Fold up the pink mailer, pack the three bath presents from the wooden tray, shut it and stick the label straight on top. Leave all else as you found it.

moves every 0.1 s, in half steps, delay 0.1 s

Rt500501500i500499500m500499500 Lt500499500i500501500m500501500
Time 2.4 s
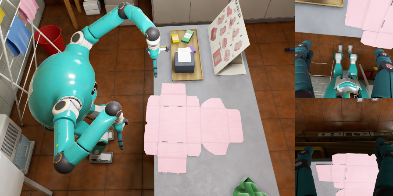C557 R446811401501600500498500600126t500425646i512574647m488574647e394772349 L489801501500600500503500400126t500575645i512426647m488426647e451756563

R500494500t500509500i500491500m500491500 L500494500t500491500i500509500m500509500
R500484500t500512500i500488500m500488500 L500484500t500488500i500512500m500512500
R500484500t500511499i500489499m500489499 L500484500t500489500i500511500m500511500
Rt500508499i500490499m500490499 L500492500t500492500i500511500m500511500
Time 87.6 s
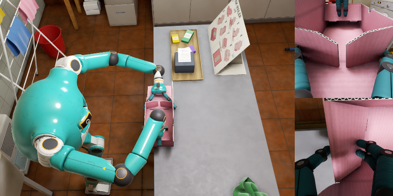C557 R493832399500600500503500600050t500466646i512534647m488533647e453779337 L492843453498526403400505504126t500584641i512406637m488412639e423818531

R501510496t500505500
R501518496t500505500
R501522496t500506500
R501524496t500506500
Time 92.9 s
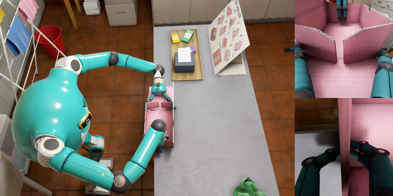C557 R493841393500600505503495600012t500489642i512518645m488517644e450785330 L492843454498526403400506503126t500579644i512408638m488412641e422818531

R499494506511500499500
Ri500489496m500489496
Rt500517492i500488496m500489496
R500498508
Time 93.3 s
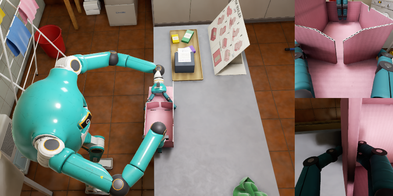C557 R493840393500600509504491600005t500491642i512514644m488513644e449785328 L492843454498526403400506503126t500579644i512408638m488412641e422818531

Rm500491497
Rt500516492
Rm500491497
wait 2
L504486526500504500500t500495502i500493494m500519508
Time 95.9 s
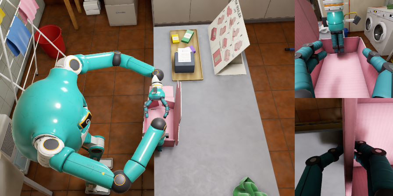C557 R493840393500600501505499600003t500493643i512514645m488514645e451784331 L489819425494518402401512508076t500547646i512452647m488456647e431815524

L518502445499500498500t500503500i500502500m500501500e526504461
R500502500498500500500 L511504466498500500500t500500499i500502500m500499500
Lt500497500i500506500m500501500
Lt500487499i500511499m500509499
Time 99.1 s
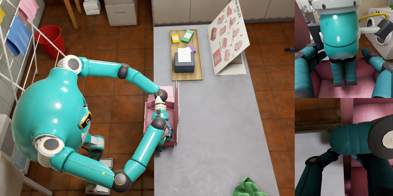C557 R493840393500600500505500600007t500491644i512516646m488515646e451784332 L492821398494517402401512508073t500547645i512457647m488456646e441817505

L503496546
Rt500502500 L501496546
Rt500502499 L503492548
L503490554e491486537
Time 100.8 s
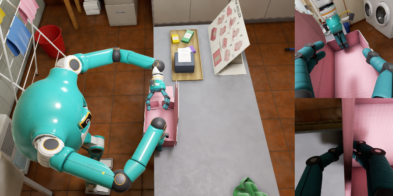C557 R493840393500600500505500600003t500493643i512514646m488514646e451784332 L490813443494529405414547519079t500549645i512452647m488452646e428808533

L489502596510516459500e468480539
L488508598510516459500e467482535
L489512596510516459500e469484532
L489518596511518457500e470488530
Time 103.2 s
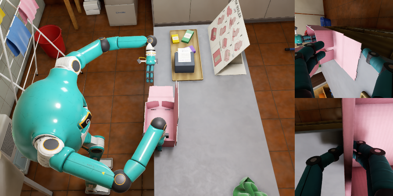C557 R493840393500600500505500600003t500493644i512514646m488514646e451784332 L480836496495557418504582557079t500549645i512452647m488452646e408808547

L495514455e497508497
L497486454504500499500
L497464464508500500500
L498454468515500499500
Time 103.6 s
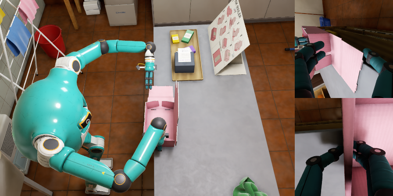C557 R493840393500600500505500600003t500493644i512514646m488514646e451783332 L479838488495559419503581559080t500549645i512452647m488452646e408807547

L498450465519500499500
L498452460519500499500
L498456458516500500500
L498458456513500499500
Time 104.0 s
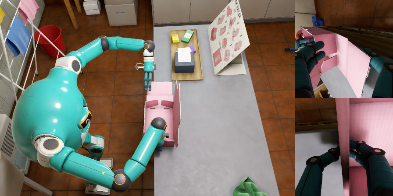C557 R493840393500600500505500600003t500493644i512514646m488514646e451783332 L478828480496569428504572569080t500549645i512452647m488452646e413801548

L499460454511500499500
L497460452508500500500
L496462450506500500500t500499501
L497470448508500500500
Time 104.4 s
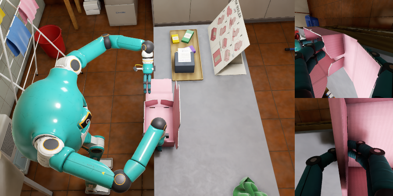C557 R493840393500600500505500600004t500492644i512513646m488513646e451783332 L478819470496574433504567574081t500550645i512452647m488452646e420797545

L497476444510500500500
Rt500521488i500487495 L497482437511502499500t500496500
L498486442511502499500
Lt500496500
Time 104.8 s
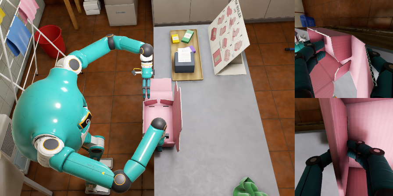C557 R493840393500600500505500600004t500492645i512512646m488513646e451783332 L477814458497579439505561579081t500550646i512452647m488452646e429794539

L500500502498500500500
L500512541491500502500
L501520570485500501500
L494522581485500501500
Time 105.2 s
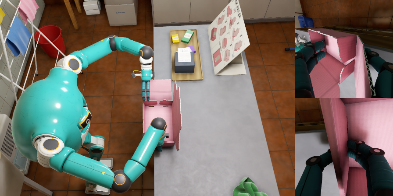C557 R493840393500600500505500600004t500492645i512512646m488513646e451783332 L477815461496578438504563578078t500547646i512452647m488452646e423796543

L482520580487500501500e432500543
L469516577489500501500e430492542
L462514569492500500500t500501500
L473508543494500500500
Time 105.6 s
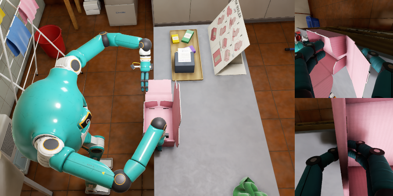C557 R493840393500600500505500600003t500493644i512513646m488513646e451784332 L472819480496571430504570571078t500547646i512452647m488452646e409795552

hold
R502500500 Lt500501500
hold
L502502507t500497500i500504500m500505500
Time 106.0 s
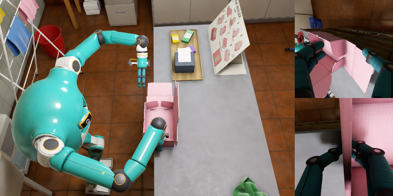C557 R493840393500600500505500600003t500493644i512513646m488513646e451784332 L471820482496571429504571570079t500548646i512452647m488452646e407795553

L504508540t500489500i500512500m500512500
L513514573i500512500m500512500
L531522582t500491500i500512500m500512500
L548534574t500489500i500512500m500512500
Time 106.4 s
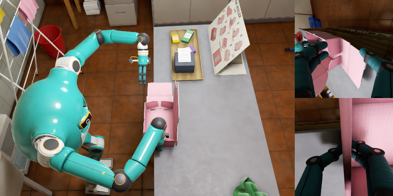C557 R493840393500600500505500600003t500493644i512513646m488513646e451783332 L473822492496571429504571570059t500539646i512462647m488463646e405795553

L561546554t500488500i500512500m500512500
L567556537t500487500i500512500m500512500
L564568518t500493499i500505500m500504500
L553570501t500492498i500506499m500505499
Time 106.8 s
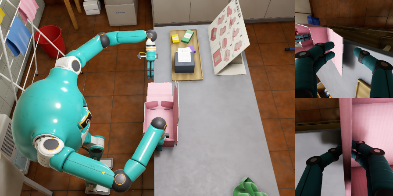C557 R493840393500600500505500600003t500493644i512513646m488513646e451783332 L486832503496570429504571570032t500525646i512476647m488476647e416800547

L532546496t500496500i500503500m500503500
Lt500496500i500505500m500504500
Lt500497500i500503500m500502500
L500500500t500488496i500509497m500509497
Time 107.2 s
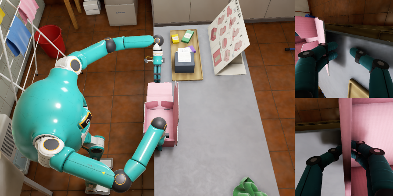C557 R493840393500600500505500600003t500493644i512513646m488513646e451783332 L491840503496571429504571570023t500520645i512480647m488480646e419803543

L500502500t500496500i500505500m500504500
L497504497t500498501m500503501
L493506494t500500502i500502501m500501501
L492506490500498500500t500497501i500504501m500503501
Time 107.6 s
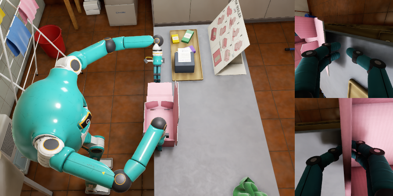C557 R493840393500600500505500600003t500493644i512513646m488513646e451784332 L491841502496571429504571571012t500515645i512486646m488484646e418803544

L491504485m500504500
L494496476t500499500i500501500m500501500
L498488468t500494498i500504498m500504498e500496502
L500474465t500499500i500499500m500502500
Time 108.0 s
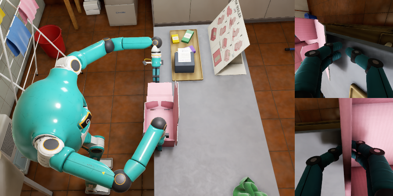C557 R493840393500600500505500600003t500493644i512513646m488513646e451783332 L489841499497571430503571571005t500512645i512492646m488488646e417803544

L504464466500500500500t500501500i500496502
L507460465502500500500i500492504m500498502
L510460461504500499500i500491504m500497502
L513460458506500500500i500491504
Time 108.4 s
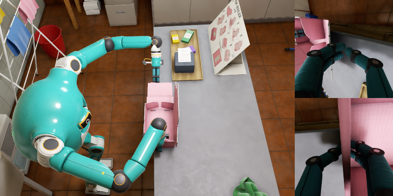C557 R493840392500600499506501600003t500492644i512513646m488513646e451783332 L490832493497571430503570571002t500511645i512494645m488491646e420800544

L513464456506500500500i500492503
L512468453508500500500i500493502
L510470453510500500500
L510470453511500499500i500497500m500500499
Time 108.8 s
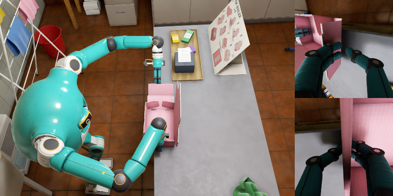C557 R493840393500600500505500600003t500492644i512513646m488513646e451784332 L493825484497575434503566575006t500512645i512487648m488489647e425798541

L507476454511500499500i500498500
L505486470i500499500
Li500499500
hold
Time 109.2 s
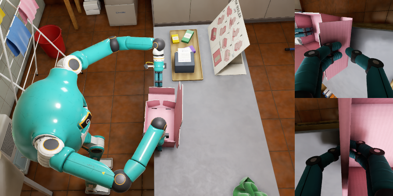C557 R493840393500600500505500600003t500492644i512514646m488513646e451784332 L494821476497579438504562578006t500512645i512487647m488489646e429796539

L500498500502498500500i500500501
Li500500501
L500500500500500500500i500501500
L500502500
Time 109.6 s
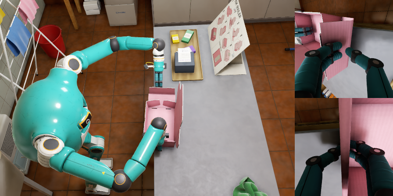C557 R493840393500600500505500600003t500492644i512514646m488513646e451784332 L494820476497579439503561579005t500512645i512489647m488489646e429796539

hold
L502502500
L509516513494504500500i500498500m500500501
L515532524489506501500
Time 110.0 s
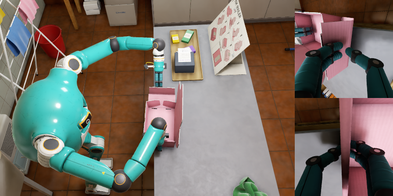C557 R493840393500600500505500600003t500492644i512514646m488513646e451783332 L494821477497578438504562578005t500512645i512490647m488489646e429797538

L515546524485506501500
L511552515484504500500
L505558505485502501500
L501556496487500501500
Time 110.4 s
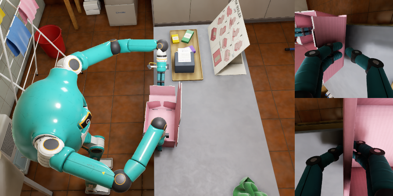C557 R493840393500600500505500600003t500493644i512514646m488513646e451784332 L497833481494570429506571570005t500512645i512489647m488489647e428803536

L498542485491500502500
L498526475496500501500e498512493
L499504471i500499500
L498488473
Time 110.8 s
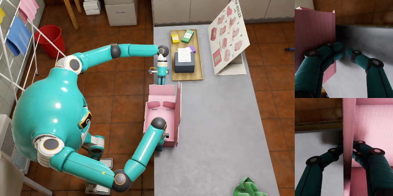C557 R493840393500600500505500600003t500493644i512514646m488513646e451783332 L496839477493567426506574566005t500512645i512489647m488490647e428806534

L498482475
L496480474504500499500m500499499
L497480472506500500500
L497480470506500500500
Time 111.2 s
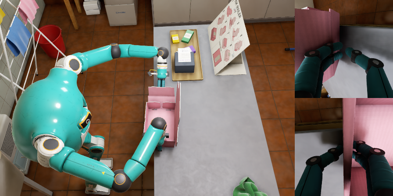C557 R493840393500600500505500600003t500493644i512514646m488513646e451783332 L496834471493569428506573568005t500512645i512489646m488490646e429805534

L498482468508500500500
L498486468511500499500m500498501
L498488468511500499500
L499490471511500499500i500500501
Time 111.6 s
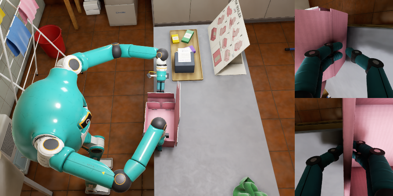C557 R493840393500600500505500600003t500493644i512514646m488513646e451783332 L495831465494573432506569572005t500512645i512489646m488490646e432803532

L499494481m500498501
hold
hold
Lm500498501
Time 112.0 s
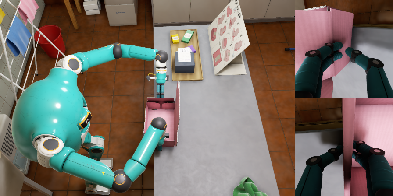C557 R493840393500600500505500600003t500493644i512514646m488513646e451783332 L495830462494575434507566575005t500512645i512489647m488490646e433803531

L501500502502500500500t500505500i500495500m500493501
L501498511504498499500t500513501i500485500m500483501
L503498521506498500500t500520500i500480499m500475500
L504498526508500500500t500517500i500482499m500474499
L505494522508500500500m500476499
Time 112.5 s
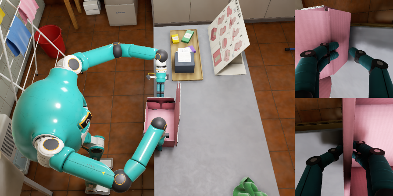C557 R493840393500600500505500600003t500493644i512514646m488513646e451783332 L496830465495577437506563577036t500527646i512475647m488473647e433801533

L502484509513500499500i500495500m500483498
L500476498517500498500
L499472489517500498500t500501500m500495499
L499474487517500498500m500499501
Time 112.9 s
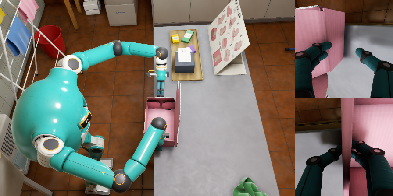C557 R493840393500600500505500600003t500493644i512514646m488513646e451783332 L496825467496584446507554584055t500534645i512467646m488456645e435796532

L500476484515500499500m500503501
L499478479513500499500m500505502
L498482477511500499500m500505501
L498484475508500500500m500505501
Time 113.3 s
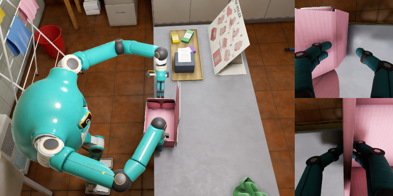C557 R493840393500600500505500600003t500493644i512514646m488513646e451783332 L496821463496589454507546588053t500534645i512467646m488461646e439792529

L498488475506500500500m500504501
L497494472504500499500m500503501
L497498470504500501500
L499502471504500501500m500500501
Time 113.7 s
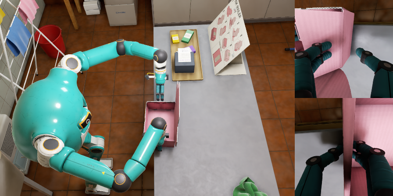C557 R493840393500600500505500600003t500493644i512514646m488513646e451783332 L495819458497591458507542590049t500534645i512467646m488468647e443791525

L498506473
L498510475
L499518479m500497500
L498522483m500496500
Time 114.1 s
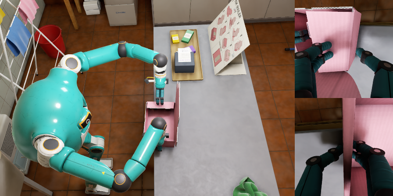C557 R493840393500600500505500600003t500493644i512514646m488513646e451783332 L495821452497591459507541591048t500534645i512467646m488470647e444792522

L499518489502500500500m500495500
Lm500495501
Lm500496501
Lm500496501
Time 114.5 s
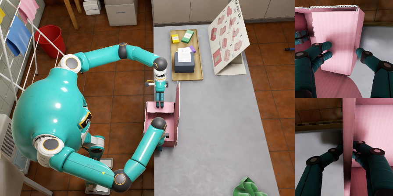C557 R493840393500600500505500600003t500493644i512514646m488513646e451783332 L495823451497591459507541591050t500534645i512467646m488467647e444793522

L500502500
L499508496506500500500
L499516489513500497500m500498500
L499520487521500497500m500499500
L500522490527500498500m500501500
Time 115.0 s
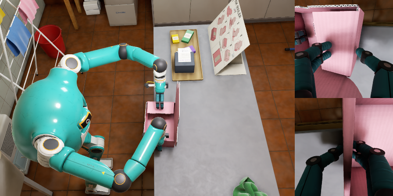C557 R493840393500600500505500600003t500493644i512514646m488513646e451783332 L495825449498594465507535593051t500534645i512468646m488465647e446793519

L500522492531500499500
L500524494533500498500m500502499
L499524496533500498500e523480465
L500522498532500498500m500501500e522474468
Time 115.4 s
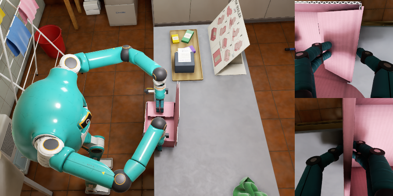C557 R493840393500600500505500600003t500493644i512514646m488513646e451784332 L495830448499599487508513599051t500535645i512467646m488466647e451790511

L500514500521500497500e514480479
hold
Li500500501
Lm500501500
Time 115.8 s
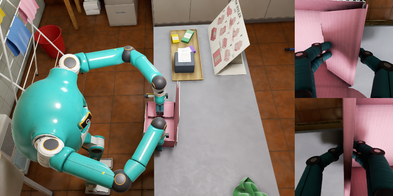C557 R493840393500600500505500600003t500493644i512514646m488513646e451783332 L495833448500600500508500600051t500534645i512467646m488466647e453787509

hold
L500502500t500495500
L501510502
Ri500485493 L501518504t500495500m500500499
